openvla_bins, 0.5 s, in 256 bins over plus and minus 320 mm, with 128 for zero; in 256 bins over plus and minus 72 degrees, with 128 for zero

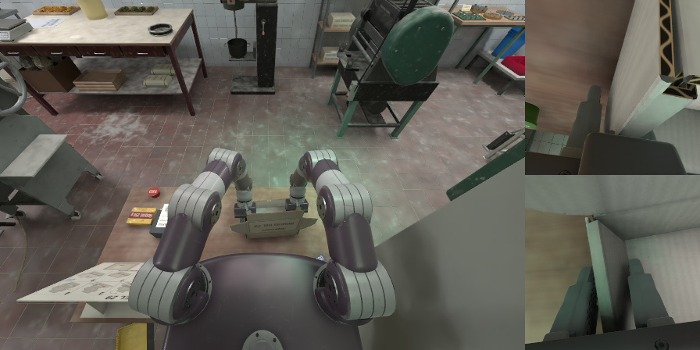R 154 229 915, 0 92 39, -100 4 -7, 32. L -74 246 900, 2 93 37, 100 -5 6, 23. Base. Head 0 54. Camera 909, 0 -58 -81

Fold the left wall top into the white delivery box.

131 128 128 129 139 120 46 125 129 130 128 124 130 50 128 128 128 128 128
